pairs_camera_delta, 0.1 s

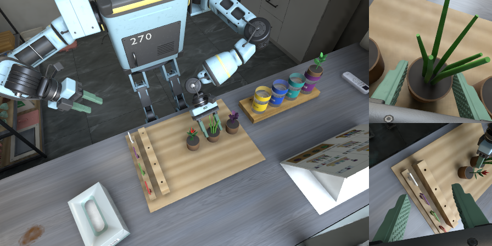R -316 -62 758, 59 26 76, 78 -43 -45, 56. L 121 34 931, 40 91 14, -88 42 -23, 57. Base. Camera 841, -7 -58 -81

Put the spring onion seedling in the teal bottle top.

R: position x=+0 y=+0 z=+0 | L: position x=-1 y=-6 z=-8 grip=-3 | base forward=+0 left=+0 turn_left=+0.0
